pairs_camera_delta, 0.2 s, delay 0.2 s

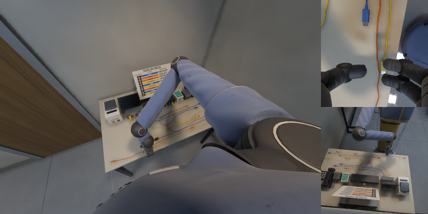R -107 312 853, -12 44 89, 40 84 -36, 26, tips 0 -25 158, 15 23 160, -15 24 160. Base. Camera 938, 0 -61 -79

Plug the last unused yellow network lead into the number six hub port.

position x=-7 y=+20 z=+2 rotation rx=+0.0 ry=-2.7 rz=-3.3 grip=-1 thumb thumb_x=+0 thumb_y=+0 thumb_z=+0 index index_x=+0 index_y=+0 index_z=-1 middle middle_x=+0 middle_y=+0 middle_z=+0 | base forward=+0 left=+0 turn_left=+0.0
